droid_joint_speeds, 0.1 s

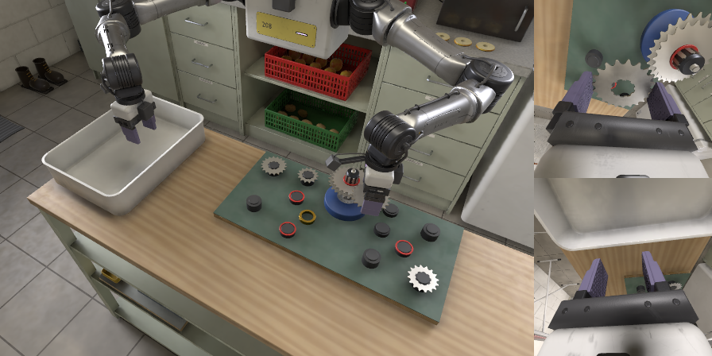R joints 84 29 -84 82 84 -93 -41, 602 -151 191, 0 0 -100, -100 -6 0, 55. L joints 67 69 -67 100 82 -93 -44, 495 444 174, 1 0 -100, -96 -29 -1, 86. Torso joints 331. Base. Camera 1103 520 813, -60 -35 -72, -50 87 0

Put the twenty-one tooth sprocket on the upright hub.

[0.00, 0.00, 0.00, -0.01, 0.00, 0.00, 0.00, 0.41, -0.12, 0.21, 0.04, 0.85, 0.06, 0.02, 0.57, 0.20, 0.000, 0.000, 0.000, 0.00]
